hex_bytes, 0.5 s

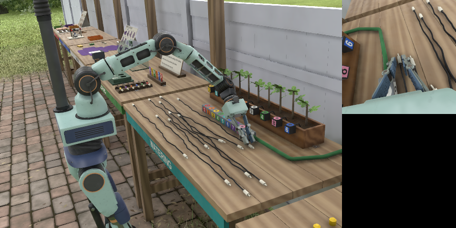R 278 700 1429, 27 71 -65, -92 -1 -39, 21. Base. Camera 1595, -3 36 93, 100 9 0

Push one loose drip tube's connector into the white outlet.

7BC7FD89F800800800D9E800800800
